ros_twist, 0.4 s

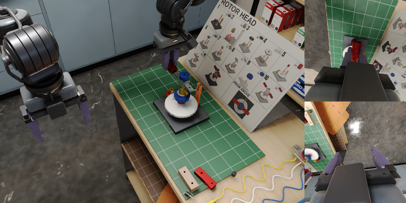R 313 -168 1127, 0 0 -100, 0 -100 0, 94. L 145 210 1018, 0 0 -100, 1 100 0, 22. Base. Camera 728 -167 1619, -58 31 -75, 48 88 0

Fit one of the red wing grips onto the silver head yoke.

right_twist: {linear: {x: 0.000, y: 0.000, z: 0.000}, angular: {x: 0.00, y: 0.00, z: 0.00}}
right_gripper: {position: 0.094}
left_twist: {linear: {x: 0.019, y: 0.001, z: 0.002}, angular: {x: 0.00, y: 0.00, z: 0.00}}
left_gripper: {position: 0.000}
cmd_vel: {linear: {x: 0.000, y: 0.000}, angular: {z: 0.000}}
